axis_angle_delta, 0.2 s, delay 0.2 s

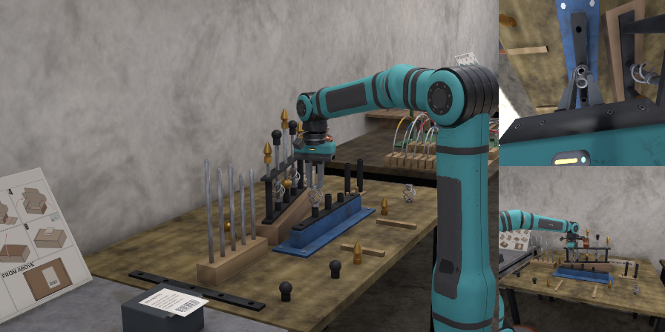R 597 -185 927, 0 0 -100, 95 32 0, 21. Base. Camera -493 1232 1410, 67 -70 -23, -73 -68 -3

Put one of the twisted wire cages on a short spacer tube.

position: 0.1 0.0 -0.4; rotation: 0.07 0.12 -0.99 0.5; gripper: 3.5
base: 0.0 0.0 0.0
